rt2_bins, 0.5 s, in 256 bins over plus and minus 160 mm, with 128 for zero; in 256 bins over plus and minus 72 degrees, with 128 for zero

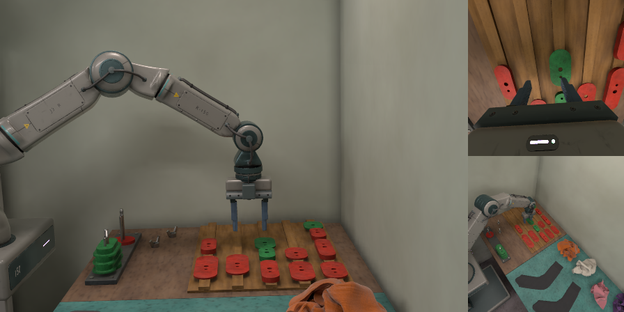R 677 145 67, 0 1 -100, 100 -2 0, 61. Base. Camera 655 -1321 478, -1 99 -16, 100 0 -3

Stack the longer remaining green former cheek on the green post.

0 152 137 116 127 128 128 115 128 128 128
